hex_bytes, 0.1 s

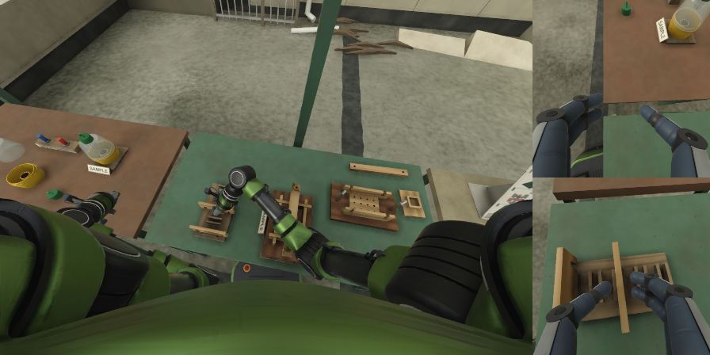R -213 759 280, -52 83 19, 23 -8 97, 26, tips 0 -22 145, 12 21 147, -12 21 147. L -557 633 205, -51 85 16, 31 0 95, 50, tips 0 34 145, 12 -33 146, -12 -33 147. Base. Head 0 62. Camera 875, 0 88 47, 100 0 0

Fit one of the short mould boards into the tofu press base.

7CA7F8853800800800CB78008008008008008008008008008008008008008008009A8800800800800800800800800800800800800800800
